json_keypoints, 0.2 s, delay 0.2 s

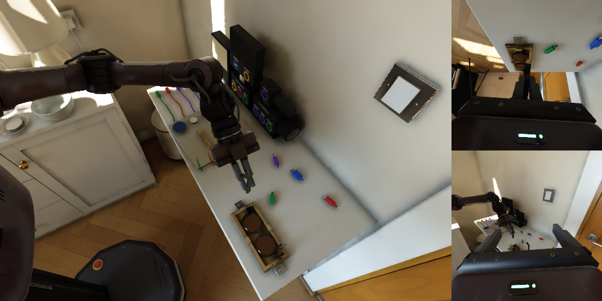R 443 -315 340, 66 74 -11, 75 -65 13, 110. L 574 -26 112, 6 -72 -70, 100 2 6, 10. Base. Camera 422 -266 662, 21 53 -82, 92 -40 -2
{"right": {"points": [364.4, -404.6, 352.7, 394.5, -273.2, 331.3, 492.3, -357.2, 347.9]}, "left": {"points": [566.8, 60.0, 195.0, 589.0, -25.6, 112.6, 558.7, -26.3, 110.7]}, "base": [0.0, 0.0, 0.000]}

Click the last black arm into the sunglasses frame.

{"right": {"points": [364.5, -404.8, 352.6, 394.6, -273.4, 331.1, 492.4, -357.4, 347.9]}, "left": {"points": [562.6, 39.5, 165.9, 578.6, -51.5, 88.6, 558.4, -53.3, 89.2]}}
